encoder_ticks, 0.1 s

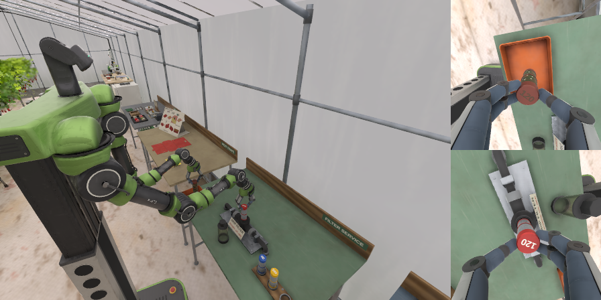R joints -23 33 61 -18 -63 -149, 661 4 182, -9 -1 -100, -99 6 9, 25, tips 0 -20 144, 12 24 146, -12 21 146. L joints 25 -5 111 17 -75 152, 447 362 176, -8 0 -100, 99 -6 -8, 25, tips 0 26 144, 12 -16 146, -12 -17 146. Torso joints 822. Base. Camera 250 -787 1051, 31 82 -49, 93 -37 -3
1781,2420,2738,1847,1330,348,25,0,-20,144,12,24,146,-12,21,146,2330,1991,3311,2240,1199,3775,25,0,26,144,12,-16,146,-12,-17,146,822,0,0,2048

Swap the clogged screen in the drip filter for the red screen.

1779,2414,2755,1846,1321,346,10,0,15,124,12,-6,134,-12,-6,134,2332,1989,3315,2241,1197,3774,11,0,-9,127,12,14,130,-12,12,132,822,0,0,2048
